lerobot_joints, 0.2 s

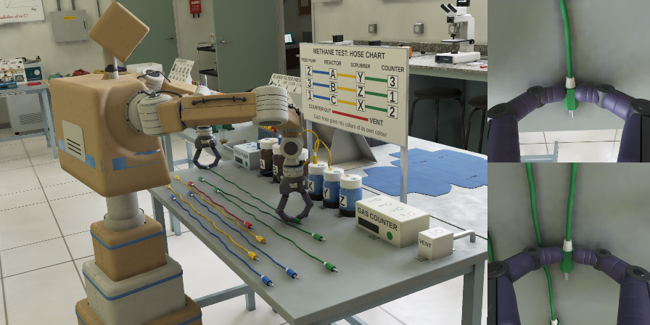R joints 99 50 -119 96 -66 2 144, 392 -383 3, 0 0 -100, 99 -14 0, 8, tips 0 -14 130, 0 11 131. L joints 95 22 -120 61 -66 16 123, 492 296 1, 0 0 -100, -99 15 0, 7, tips 0 14 129, 0 -10 130. Torso joints 444. Base. Camera -549 -1544 629, 53 80 -28, 82 -57 -7
{"right_j1.pos": 99.4, "right_j2.pos": 49.7, "right_j3.pos": -118.9, "right_j4.pos": 96.0, "right_j5.pos": -66.2, "right_j6.pos": 1.8, "right_j7.pos": 143.7, "right_grip.pos": 6, "right_thumb_x.pos": 0.0, "right_thumb_y.pos": -13.8, "right_thumb_z.pos": 130.0, "right_index_x.pos": 0.0, "right_index_y.pos": 10.9, "right_index_z.pos": 130.7, "left_j1.pos": 95.0, "left_j2.pos": 21.9, "left_j3.pos": -119.5, "left_j4.pos": 60.9, "left_j5.pos": -65.7, "left_j6.pos": 15.8, "left_j7.pos": 122.8, "left_grip.pos": 6, "left_thumb_x.pos": 0.0, "left_thumb_y.pos": 13.8, "left_thumb_z.pos": 129.4, "left_index_x.pos": 0.0, "left_index_y.pos": -10.2, "left_index_z.pos": 129.8, "t1.pos": 444.1, "forward.pos": 0.0, "left.pos": 0.0, "turn_left.pos": 0.0}

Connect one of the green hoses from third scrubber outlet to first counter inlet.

{"right_j1.pos": 100.9, "right_j2.pos": 50.5, "right_j3.pos": -118.9, "right_j4.pos": 97.2, "right_j5.pos": -66.2, "right_j6.pos": 2.7, "right_j7.pos": 144.5, "right_grip.pos": 0, "right_thumb_x.pos": 0.0, "right_thumb_y.pos": -6.9, "right_thumb_z.pos": 127.0, "right_index_x.pos": 0.0, "right_index_y.pos": -0.6, "right_index_z.pos": 124.2, "left_j1.pos": 96.0, "left_j2.pos": 23.5, "left_j3.pos": -118.2, "left_j4.pos": 63.6, "left_j5.pos": -66.1, "left_j6.pos": 14.8, "left_j7.pos": 124.2, "left_grip.pos": 0, "left_thumb_x.pos": 0.0, "left_thumb_y.pos": -2.8, "left_thumb_z.pos": 117.9, "left_index_x.pos": 0.0, "left_index_y.pos": 13.8, "left_index_z.pos": 112.1, "t1.pos": 443.3, "forward.pos": 0.0, "left.pos": 0.0, "turn_left.pos": 0.0}
